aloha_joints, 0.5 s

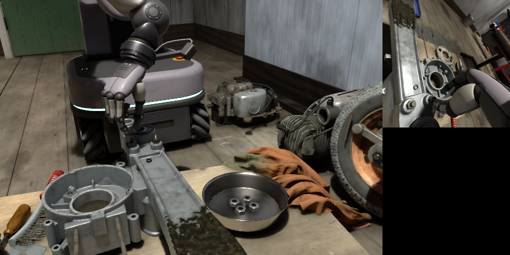R joints 111 13 38 94 78 66 -45, 536 -100 234, 1 0 -100, 60 -80 0, 7, tips 13 23 104, 13 51 104, 6 36 62, -9 34 55. Torso joints 157. Camera 1096 -178 465, -87 30 -39, 34 94 -4
[1.942, 0.224, 0.659, 1.636, 1.365, 1.156, -0.777, 0.09, 0.013, 0.023, 0.104, 0.013, 0.051, 0.104, 0.006, 0.036, 0.062, -0.009, 0.034, 0.055, 0.157]

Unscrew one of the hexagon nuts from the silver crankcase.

[1.813, 0.134, 0.708, 1.382, 1.607, 1.344, -0.607, 0.12, 0.012, 0.024, 0.105, 0.012, 0.055, 0.105, 0.006, 0.037, 0.063, -0.009, 0.034, 0.055, 0.157]
